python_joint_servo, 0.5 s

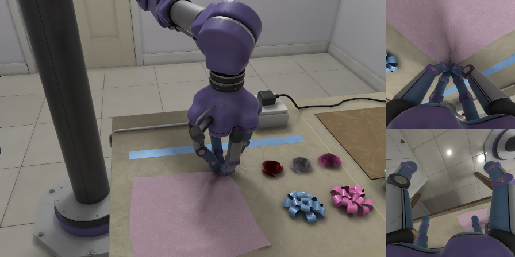R joints 45 -6 66 117 146 22, 708 -204 930, 0 0 -100, -21 98 0, 195, tips 0 -110 179, 109 0 179, 0 109 179, -109 0 179. L joints 31 1 66 141 119 -136, 660 273 762, 1 1 -100, -9 -100 -1, 0, tips 0 10 181, 12 -2 181, 0 -9 182, -11 1 182. Camera 1118 29 1217, -76 30 -58, 36 93 0
right.servo_j([0.793, -0.097, 1.158, 2.045, 2.550, 0.379])
right.gripper.move(0.195)
right.move_thumb(0.000, -0.110, 0.179)
right.move_index(0.109, 0.000, 0.179)
right.move_middle(0.000, 0.109, 0.179)
right.move_ring(-0.109, 0.000, 0.179)
left.servo_j([0.540, 0.023, 1.150, 2.453, 2.074, -2.373])
left.gripper.move(0.000)
left.move_thumb(0.000, 0.010, 0.181)
left.move_index(0.012, -0.002, 0.181)
left.move_middle(0.000, -0.009, 0.182)
left.move_ring(-0.011, 0.001, 0.182)

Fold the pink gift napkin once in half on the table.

right.servo_j([0.794, -0.097, 1.155, 2.047, 2.547, 0.381])
left.servo_j([0.555, 0.024, 1.140, 2.452, 2.096, -2.384])
left.move_thumb(0.000, -0.017, 0.163)
left.move_index(-0.026, 0.000, 0.153)
left.move_middle(0.000, 0.030, 0.155)
left.move_ring(0.029, 0.000, 0.155)
